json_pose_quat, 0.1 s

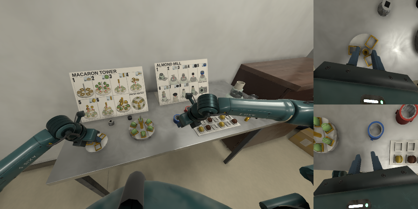R 436 -201 91, 40 12 -91, 30 -95 0, 30. L 456 245 30, 34 -7 -94, -21 -98 0, 34. Base. Camera 113 -14 504, 76 -13 -63, -17 -99 0
{"right": {"position": [0.436, -0.201, 0.091], "rotation": [0.031, -0.965, -0.149, -0.214], "gripper": 0.030}, "left": {"position": [0.456, 0.245, 0.030], "rotation": [0.019, 0.979, -0.101, 0.175], "gripper": 0.034}, "base": [0.000, 0.000, 0.000]}

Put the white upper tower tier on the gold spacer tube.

{"right": {"position": [0.436, -0.258, 0.083], "rotation": [0.018, -0.973, -0.099, -0.205]}, "left": {"position": [0.456, 0.245, 0.029], "rotation": [0.019, 0.979, -0.101, 0.174]}}
